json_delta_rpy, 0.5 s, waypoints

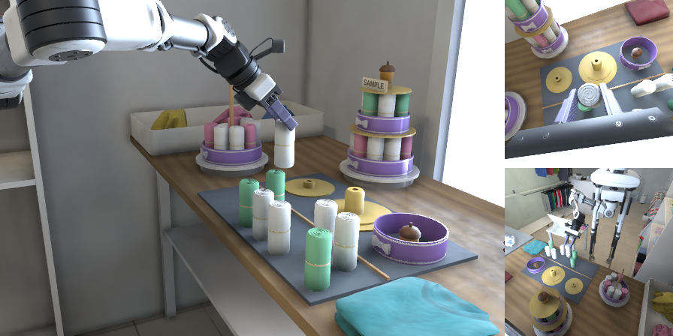R 730 -254 228, 62 -23 -75, -34 -94 1, 40. Base. Camera 33 -964 449, 62 72 -31, 76 -65 0

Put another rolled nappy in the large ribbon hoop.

{"arm": {"position": {"x": 55.8, "y": 188.8, "z": 23.9}, "rotation": {"roll": -0.3, "pitch": 0.1, "yaw": -0.1}, "grip": 0.27}}
